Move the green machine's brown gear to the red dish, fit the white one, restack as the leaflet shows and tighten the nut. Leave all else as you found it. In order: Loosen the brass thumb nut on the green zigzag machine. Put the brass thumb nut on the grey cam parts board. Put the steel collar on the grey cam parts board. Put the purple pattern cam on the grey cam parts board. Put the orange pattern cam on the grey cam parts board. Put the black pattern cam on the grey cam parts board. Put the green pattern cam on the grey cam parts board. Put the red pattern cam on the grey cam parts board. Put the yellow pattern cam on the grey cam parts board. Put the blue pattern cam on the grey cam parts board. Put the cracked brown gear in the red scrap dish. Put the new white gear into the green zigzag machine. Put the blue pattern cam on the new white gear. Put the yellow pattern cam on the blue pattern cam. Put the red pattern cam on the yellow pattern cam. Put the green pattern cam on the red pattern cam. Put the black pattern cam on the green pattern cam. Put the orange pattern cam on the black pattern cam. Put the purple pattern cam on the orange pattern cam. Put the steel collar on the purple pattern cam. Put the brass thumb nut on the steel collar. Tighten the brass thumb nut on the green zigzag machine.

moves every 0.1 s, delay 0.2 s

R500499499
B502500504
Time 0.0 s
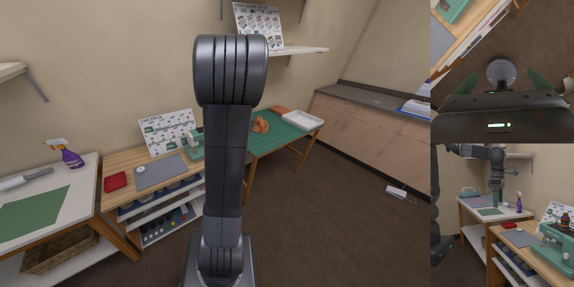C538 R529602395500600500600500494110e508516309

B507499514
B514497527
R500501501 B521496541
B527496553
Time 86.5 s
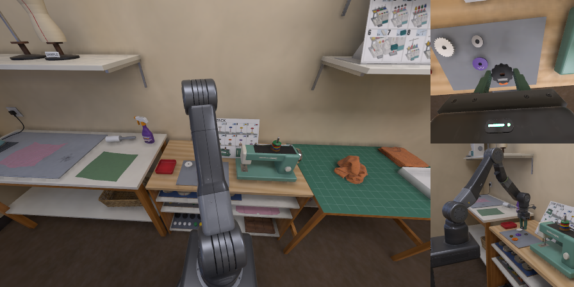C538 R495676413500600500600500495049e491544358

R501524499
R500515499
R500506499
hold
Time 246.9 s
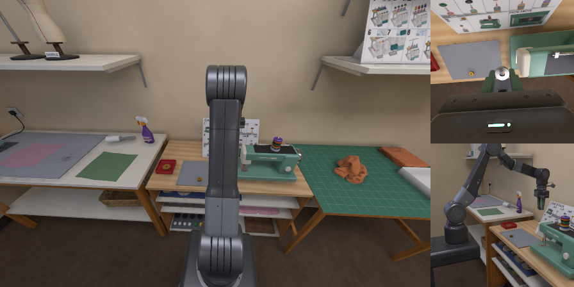C538 R535628424500600500600500495031e512531343

R551485492
R551485492
R552485493
R552487493
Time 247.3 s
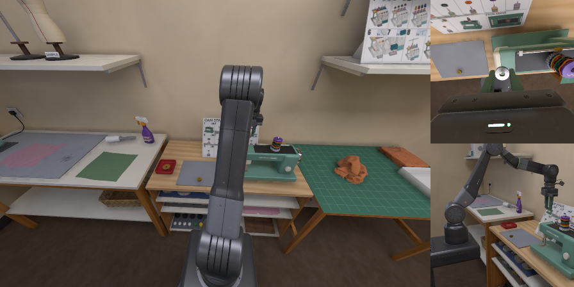C538 R555623422500600500600500495031e519531342

R552488493
R551490493
R548493493
R539497494
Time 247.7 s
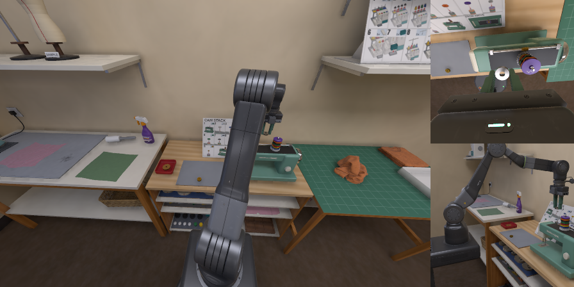C538 R580617419500600500600500495031e532534344

R527500495
R515504496
R507508498
R502507499
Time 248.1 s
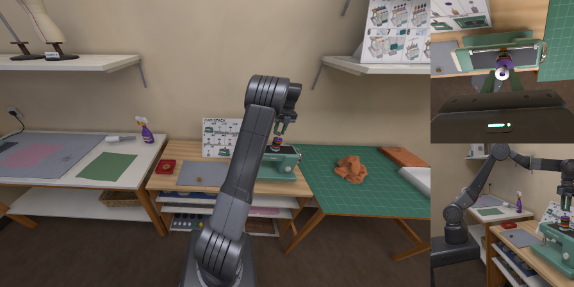C538 R593617417500600500600500495031e538538345

hold
hold
hold
hold
hold
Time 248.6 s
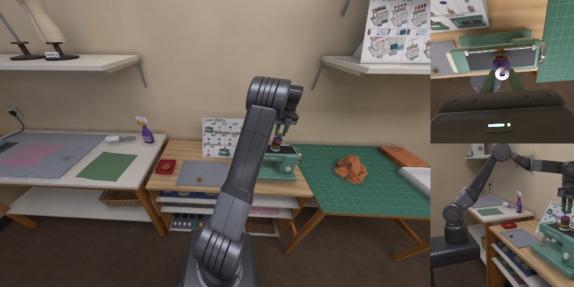C538 R594619417500600500600500495031e539538346

R497498499
hold
hold
hold
R498505500
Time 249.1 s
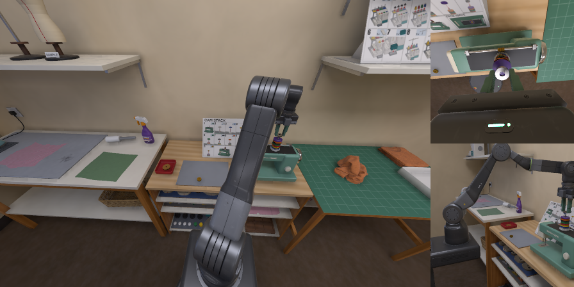C538 R594619417500600500600500495031e539538346

R498510500
R499511500
R499509499
R499508498
R499506499
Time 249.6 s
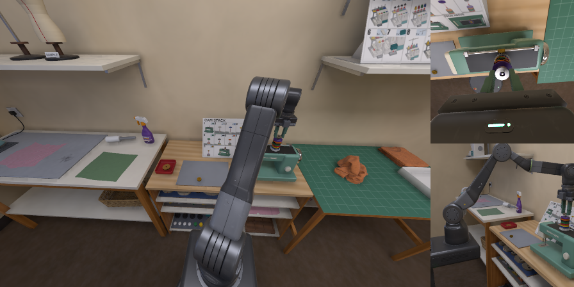C538 R594623417500600500600500495031e539539347

hold
hold
R499501499500500501517
hold
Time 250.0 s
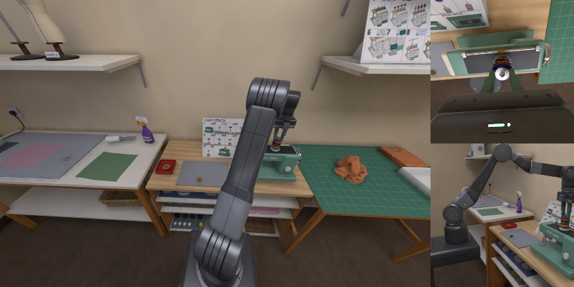C538 R594625417500600500600500495031e539539347

hold
hold
hold
hold
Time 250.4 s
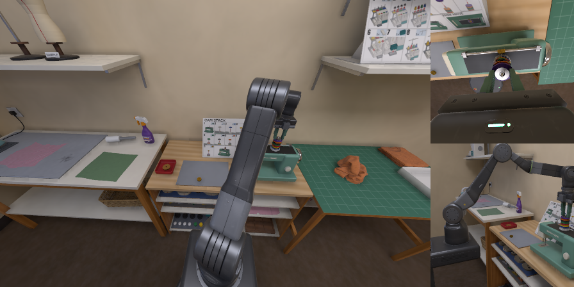C538 R594625417499600500600501495043e539540347

R498494499500500499496
R498486499
R497480499
R496480498
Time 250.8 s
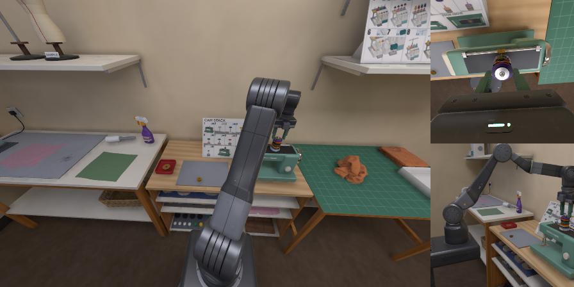C538 R593623417500600500600500495048e539539347

R489485497
R481492496
R469498494
R458502493
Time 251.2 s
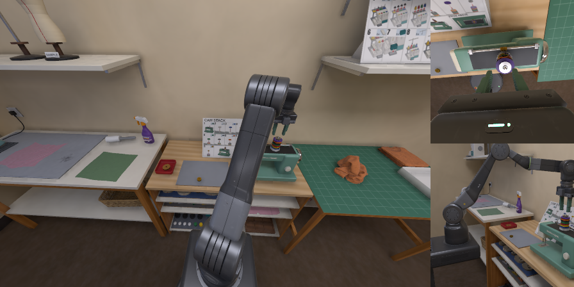C538 R590617417500600500600500495044e537537345

R449505491
R446508490
R446510490
R447511491500501501500
